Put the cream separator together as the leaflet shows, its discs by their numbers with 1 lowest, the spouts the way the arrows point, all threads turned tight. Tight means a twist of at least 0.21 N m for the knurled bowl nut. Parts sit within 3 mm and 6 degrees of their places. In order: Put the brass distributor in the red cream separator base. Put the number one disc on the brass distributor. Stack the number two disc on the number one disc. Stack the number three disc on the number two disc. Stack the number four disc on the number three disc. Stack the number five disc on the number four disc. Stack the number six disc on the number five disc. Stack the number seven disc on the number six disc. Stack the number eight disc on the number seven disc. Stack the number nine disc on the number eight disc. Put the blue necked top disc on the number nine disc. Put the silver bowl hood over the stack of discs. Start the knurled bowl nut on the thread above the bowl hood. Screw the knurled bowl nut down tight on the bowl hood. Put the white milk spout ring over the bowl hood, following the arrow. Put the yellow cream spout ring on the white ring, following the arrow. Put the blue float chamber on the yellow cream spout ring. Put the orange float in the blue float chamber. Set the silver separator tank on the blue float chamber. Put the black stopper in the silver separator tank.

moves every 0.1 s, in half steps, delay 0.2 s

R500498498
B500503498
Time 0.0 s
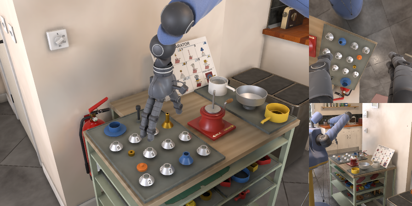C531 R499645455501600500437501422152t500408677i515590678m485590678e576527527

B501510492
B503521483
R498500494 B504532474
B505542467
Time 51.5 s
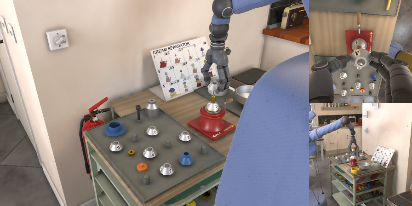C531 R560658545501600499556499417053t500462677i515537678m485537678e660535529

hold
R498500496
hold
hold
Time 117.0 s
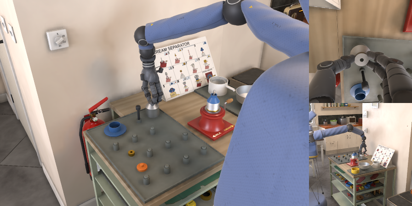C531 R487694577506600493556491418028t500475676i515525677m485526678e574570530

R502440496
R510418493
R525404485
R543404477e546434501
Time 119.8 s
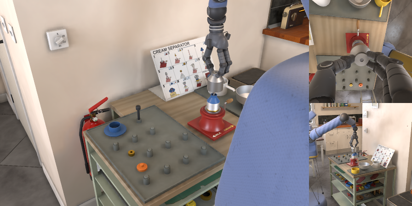C531 R560642547506600492556490418028t500475676i515525677m485526678e657525525

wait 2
R496506498
R496522498500500502500
R496544498
R498560496e495534520
R498566496e491536521
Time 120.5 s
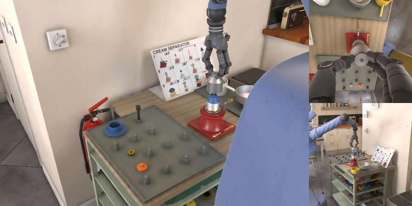C531 R560645547505600492556491418028t500475676i515525677m485526678e657527526

R500562496e493538520
R500550496e495536518
R500538496e497528514
R498530498e495522512
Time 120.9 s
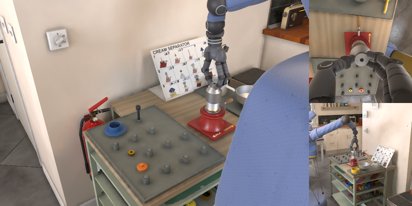C531 R560660547505600492556490418028t500475676i515525677m485526678e655535530

R498528496
R498524496
R498516498
R498506498
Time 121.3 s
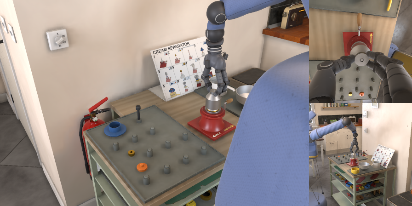C531 R560667547505600492556491418028t500475676i515525677m485526678e654539532

R498502496t500526490m500475491
hold
hold
Rt500514495i500489497m500487496
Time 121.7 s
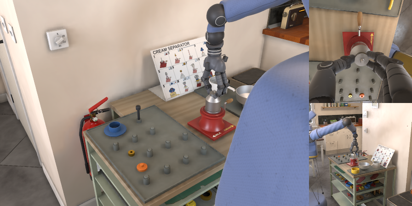C531 R560669547505600492556491418028t500475676i515525677m485526678e654540532

Rt500500499i500499500m500499500
Rt500499500i500501500m500501500
Rt500498500i500502500m500502500
Rt500497500i500503500m500503500
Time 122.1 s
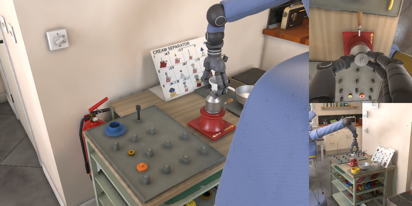C531 R560669547505600492556491418032t500473676i515527678m485528678e654540532

R498500496t500494500i500505500m500505500
Rt500493500i500505500
Rm500502500
Rt500498501
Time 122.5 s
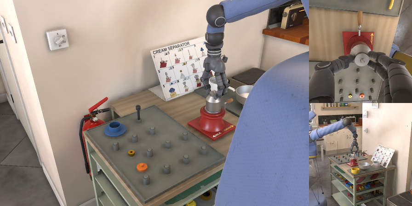C531 R560669547505600492556491418042t500467676i515532678m485533678e654540533

Ri500500501
Ri500499500
Ri500499500
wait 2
R498492498502500494500
R498488496503500488500t500505500i500496500m500495500
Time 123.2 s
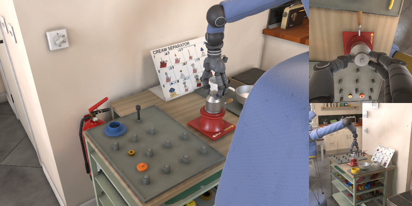C531 R560669547505600492556491418045t500465677i515533678m485533678e654540533

R496490496503500490500t500506500i500495500m500494500
Rt500506500i500495500m500494500
Rt500506500i500495500m500494500
Rt500506500i500495500m500494500
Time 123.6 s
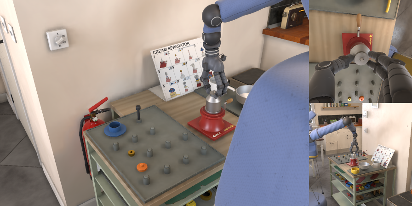C531 R560668547511599494555489417035t500471677i515529678m485528678e649538532

Rt500501500i500499500m500500499
Rt500511496i500493498m500491497
Rt500522491i500485495m500483494
Rt500530486i500478492m500476491
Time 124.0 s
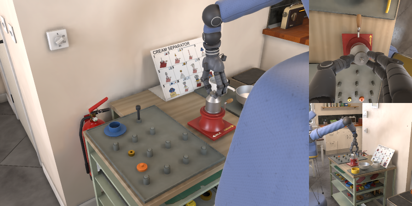C531 R560668547510599494555489417031t500473677i515527678m485527678e649538532

Rt500528487
Rt500528488m500475491
Rt500527488i500479492
hold
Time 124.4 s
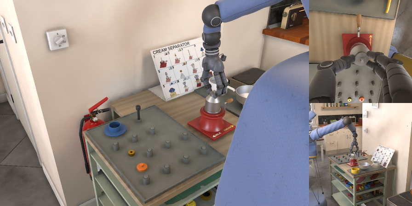C531 R560668547511599494555489417028t500475676i515525677m485526678e649538532

hold
R498494498500500498500
R500492498500500496500
R498496498
R498502498500500498500
R500504498
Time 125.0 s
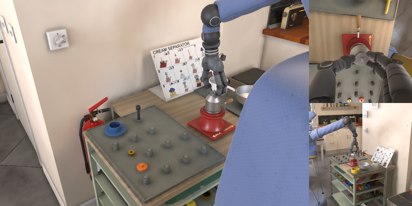C531 R560668547512599494555488418028t500475676i515525677m485526678e647537532

R500504498
hold
hold
hold
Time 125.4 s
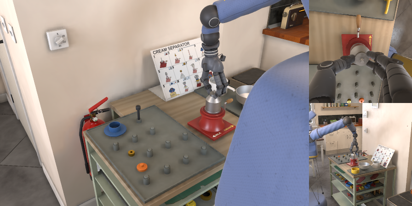C531 R560669547513599493555487418028t500475676i515525677m485526678e647538533

Rt500514495i500489497m500487496
Rt500499500i500499500m500499500
Rt500499500i500501500m500501500
Rt500498500i500502500m500503500
Rt500497500i500503500m500503500
Rt500494500i500506500m500505500
Rt500494500i500506500
Ri500504500
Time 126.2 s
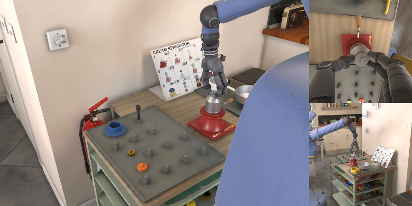C531 R560669547513599493555487418036t500471676i515529678m485530678e647538533

Ri500501500
hold
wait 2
R498486498
R496472496t500502500i500497500m500497499
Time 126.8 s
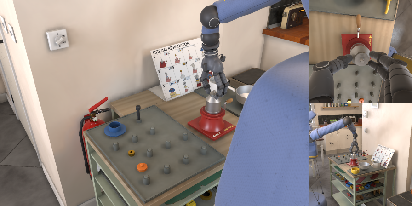C531 R560669547513599493555488418045t500466676i515534678m485534678e647538533

R481460487500496500500t500505499m500495498
R461462476500488502500t500502501m500498500e473474490
R434486462500480502500t500506499i500495499m500495499
R415512453502476502500t500499501i500500501m500501501
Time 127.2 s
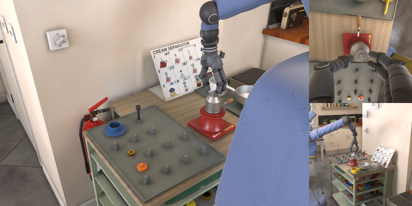C531 R558663546512599494557488419040t500469676i515531678m485530677e646535532

R405530450502474502500m500501501
R407534448502472504500m500502501
R409534448500472506500e418518505
R409532446500472506500
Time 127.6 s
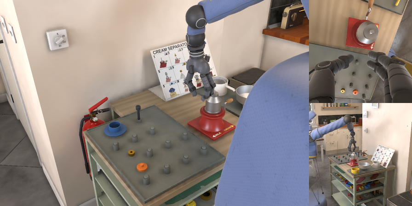C531 R538668535512599497573490432039t500469677i515531679m485530678e627535532

R407532446502472504500
R407534446502472504500
R407534448500474506500
R407532450500474506500e414524491
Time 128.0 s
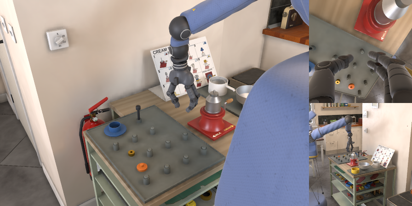C531 R518675524509600499585492448040t500468677i515531679m485530678e607539532

R409534450500472506500e411522485
R409532448500472504500
R407532446500474506500
R407532448500474506500
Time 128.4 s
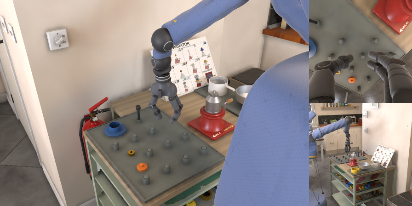C531 R499683514507600500594494467040t500468677i515531679m485530678e588543528

R409534448500472506500
R409534450500472504500
R413534453500474504500e420530469
R419534455500476504500e428528470
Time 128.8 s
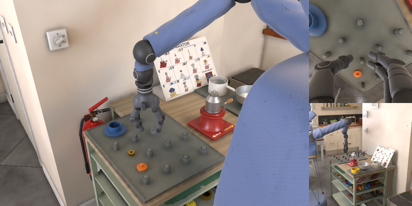C531 R479690504504600500599496486040t500468677i515531679m485530678e570550523

R436534464500482504500e443530477
R456534473500488504500e459532486
R475528486500492504500
R488520493
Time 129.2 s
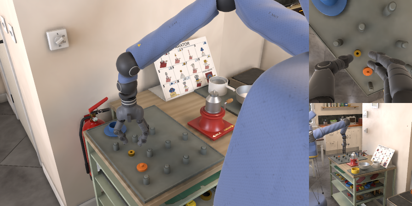C531 R465698496502600500600498500040t500468677i515531679m485530678e556555517

R498510498
hold
hold
hold
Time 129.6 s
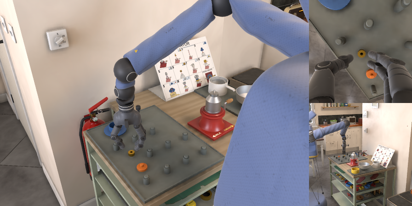C531 R464701495501600500600499502040t500468677i515531679m485530678e555558516

hold
hold
R502498498
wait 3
R502508500t500502499i500498499m500498499
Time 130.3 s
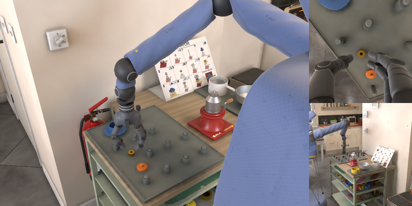C531 R464701495501600500600499502040t500468677i515531679m485530678e555558517

R502520502t500507498i500494498m500495499
R502530502t500503499i500497499m500498499
R500536500t500506499i500495499m500495499
R500530498t500500501i500500501m500500501
R500518498t500505499i500496499m500496499
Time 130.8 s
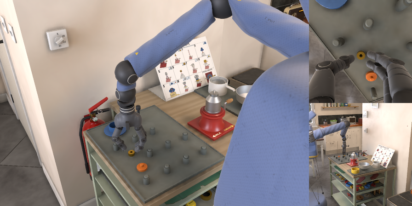C531 R464706496501600500600499502032t500473676i515527677m485527677e554562517

R498506498500500500500t500497501i500501501m500501501
hold
R500498498
Rt500503500i500497500m500497500
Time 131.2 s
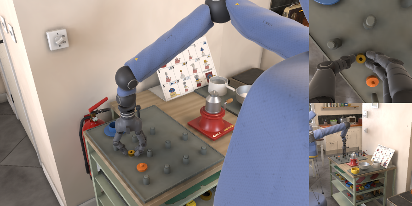C531 R464710496501600499600499502029t500474676i515525678m485526678e553564517

R500498498i500495500m500495500
Rt500504500i500495500m500495500
Rt500504500i500495500m500495500
Rt500504500i500495500m500495500
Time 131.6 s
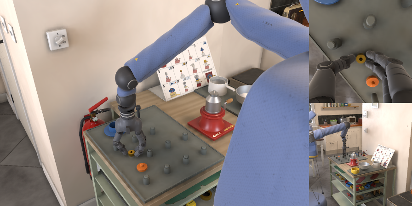C531 R464710496501600499600499502025t500475676i515523678m485523678e554564518

Rt500499500i500495500m500495500
Ri500495500m500500499
Rt500501500i500499500m500499500
Rt500508498i500498499m500496499
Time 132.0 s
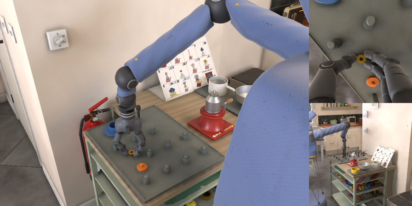C531 R464710496501600499600499502020t500476677i515518678m485519678e554564518

Rt500512496i500495497m500492497
Rt500509497i500495498m500493498
Rt500509497i500494498m500491497
hold
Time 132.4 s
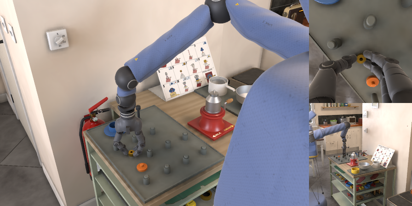C531 R464710496501600499600499502016t500479676i515516677m485519678e554564518

Rt500509497i500494498
Rt500510497m500491497
R500496498i500493498m500490497
R500488498
R502478498t500510496m500490496
R512462505500496500500t500511496i500493497
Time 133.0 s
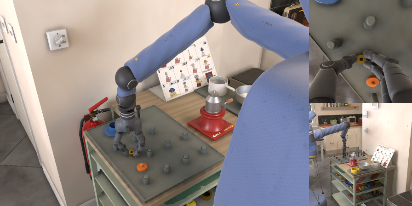C531 R464709496501600499600499502015t500480676i515516678m485519678e554564518

R527450514500490500500m500489496
R553444525500482500500t500512495i500492497m500488496e551446515
R576444537500476500500t500513495e569440520
R590446543500474500500e583440523
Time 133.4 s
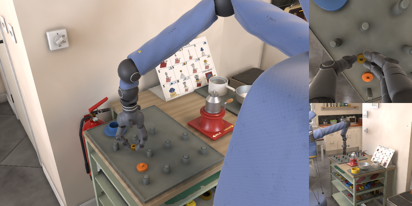C531 R470700499501600500600499509015t500480676i515516677m485518678e561555519

R593450546500472498500
R591450546500470498500
R589450545500470498500
R592450544498470498500
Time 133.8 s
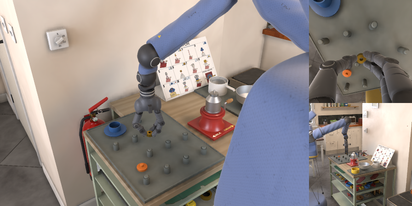C531 R489690509500600500596500529015t500480676i515516677m485518678e579542524

R592452544498472498500e588452507
R591452546500472498500e588450501
R589452545500470498500e588454499
R591450546500470498500e602476508
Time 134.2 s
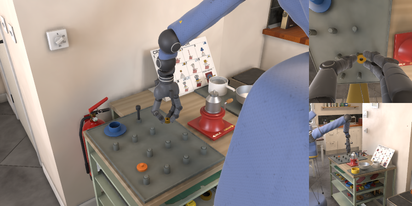C531 R506681518501600499589500546015t500480676i515516677m485518678e594534526

R590450543500472500500e609492515
R591452546500472500500e608492508
R591450546500470498500e610502509
R590450543500470498500e604502502
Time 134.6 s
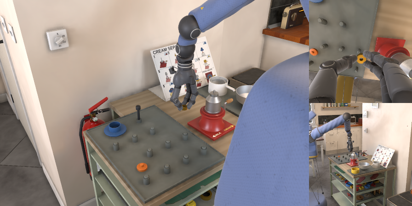C531 R528670529500600499575500566015t500480676i515516677m485518678e622526527

R588452543500472498500e604506500
R586452543500472498500e598510498
R582460539500474498500e587506493
R572470534500478498500
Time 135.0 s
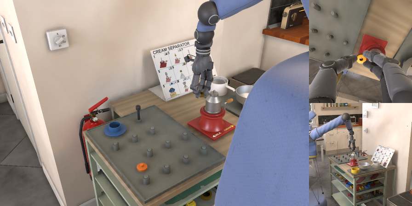C531 R547660539500600499559501581015t500480676i515516677m485518678e646527527

R556484527502482498500
R533502516500488498500
R514510507500494498500
R502508500
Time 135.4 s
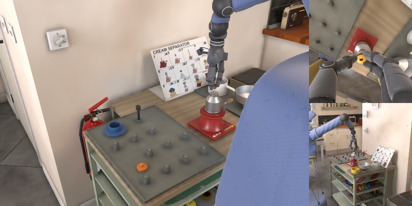C531 R559657545500600499548500588015t500480676i515516677m485518678e657526525

R500502498
hold
hold
hold
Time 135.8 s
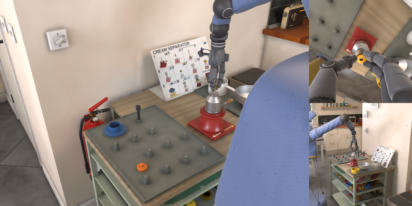C531 R560659546501600499546500589015t500480676i515516677m485518678e658527525

hold
R496498496
hold
hold
R498496498
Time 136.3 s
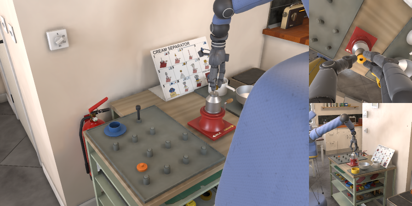C531 R560659546501600499547500589015t500480676i515516677m485518678e657527526

Rm500487495
hold
R498502496
R498510496
R498514498
R498516498
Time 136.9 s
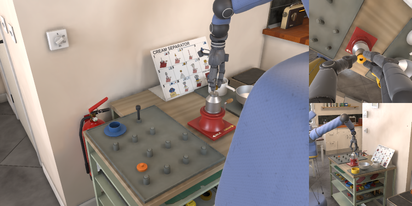C531 R560659546501600499547500589015t500480676i515516677m485518678e657528526

R498510498
hold
R500496496502500502500
hold
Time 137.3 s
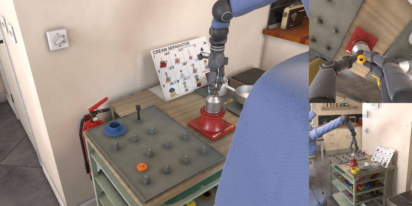C531 R560663546501600499546500589015t500480676i515516677m485518678e656529527

R500496498500500500500
R498498498500522500500
R498498498500560500500e504514506
R498496498500588500500
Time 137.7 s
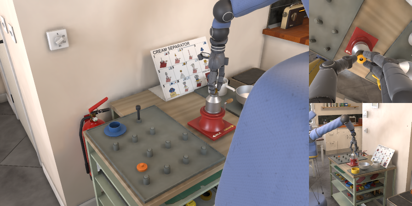C531 R560663546500600500546500589015t500480676i515516677m485518678e657529527

R498498498500596500500
R498498500500598500500e509526511
R498496500500598500500
R498496498500598500500
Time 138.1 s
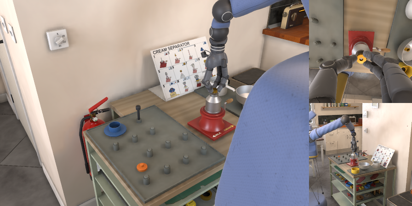C531 R560663546500600500590500544015t500480676i515516677m485518678e659534529

R498498498500598502500e510524509
R498498500500598502500
R498496498500598500500
R498496498500598500500e508524508
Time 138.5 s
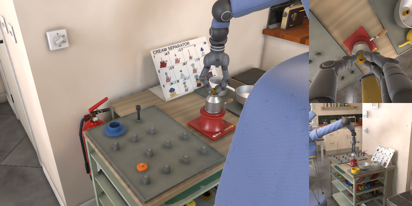C531 R560663547500600500596500473015t500480676i515516677m485518678e661538530

R498498500500598500500
R498496498500598500500e508520506
R498496498500598500500
R498498498500598500500e508520506
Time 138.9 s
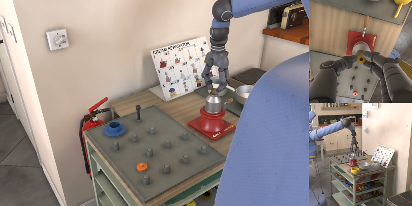C531 R560663547501600499555499416015t500480676i515516678m485518678e662542532

R498496498500598500500
R500496498500598500500
R498498498500598500500e510520507
R498498498500598500500
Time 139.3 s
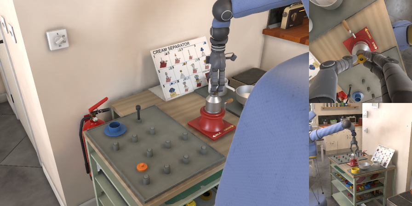C531 R561663547501600499486499401015t500480676i515516678m485518678e663546533

R498496498502598500500
R498496498502598500500e508518504
R498498498500598500500
R498496498500598500500e506516504
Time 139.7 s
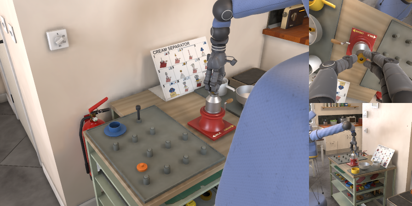C531 R561663546501600499424500435015t500480676i515516678m485518678e665550534

R498496498500598500500
R498498498500598500500e506516504
R498498498500598500500e502502500
R498496498500594500500e498480494
